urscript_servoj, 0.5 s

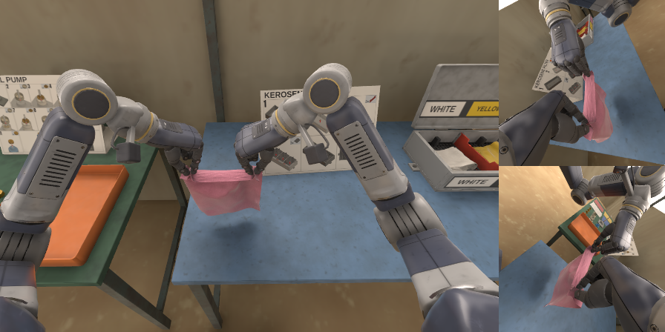R joints 17 67 -43 94 75 -98 -34, 466 -9 248, 18 0 -98, -2 100 0, 0, tips 14 39 125, 16 52 126, 7 45 63, -10 43 56, -22 42 51. L joints 42 69 -49 103 79 -96 -14, 466 134 250, 6 3 -100, -47 88 0, 0, tips 14 -38 125, 16 -52 126, 6 -45 63, -10 -43 56, -22 -41 51. Torso joints 551. Base. Head 0 45. Camera 116 1 615, 70 0 -71, 0 -100 0
servoj([0.2990, 1.1647, -0.7474, 1.6324, 1.3100, -1.7114, -0.5885]) # right
rq_move(255) # right
set_thumb([0.014, 0.039, 0.125]) # right
set_index([0.016, 0.052, 0.126]) # right
set_middle([0.007, 0.045, 0.063]) # right
set_ring([-0.010, 0.043, 0.056]) # right
set_little([-0.022, 0.042, 0.051]) # right
servoj([0.7283, 1.1983, -0.8523, 1.7973, 1.3833, -1.6737, -0.2462]) # left
rq_move(255) # left
set_thumb([0.014, -0.038, 0.125]) # left
set_index([0.016, -0.052, 0.126]) # left
set_middle([0.006, -0.045, 0.063]) # left
set_ring([-0.010, -0.043, 0.056]) # left
set_little([-0.022, -0.041, 0.051]) # left
set_torso([0.551])
set_base([0.000, 0.000, 0.0000])
set_head([-0.0021, 0.7864])

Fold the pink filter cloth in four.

servoj([0.3638, 1.0739, -0.7839, 1.7813, 1.2435, -1.6888, -0.5975]) # right
set_thumb([0.017, 0.066, 0.113]) # right
set_index([0.022, 0.026, 0.113]) # right
set_little([-0.021, 0.042, 0.051]) # right
servoj([0.7305, 1.1395, -0.8734, 1.8200, 1.4340, -1.6803, -0.4535]) # left
set_thumb([0.018, -0.065, 0.114]) # left
set_index([0.021, -0.026, 0.113]) # left
set_little([-0.021, -0.041, 0.051]) # left
set_base([0.000, 0.000, -0.0001])
